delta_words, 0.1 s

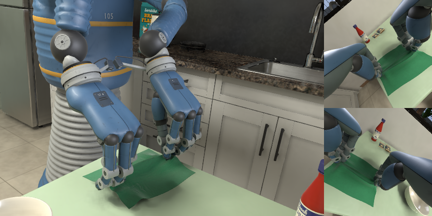R -79 380 582, 0 100 0, 75 0 -66, 0, tips 26 62 198, 37 83 201, 8 78 199, -22 80 194. L 50 380 726, 0 100 0, -63 0 77, 0, tips 27 -64 199, 38 -84 201, 7 -79 199, -22 -81 194. Camera 424, 3 33 94, 100 -8 0

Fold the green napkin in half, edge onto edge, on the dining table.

R left 1 up 14 tipaway 0t503532486i498478491m501493496r500500500 L up 15 away 1 tipaway 0t504464485i498522491m501509496r500500500
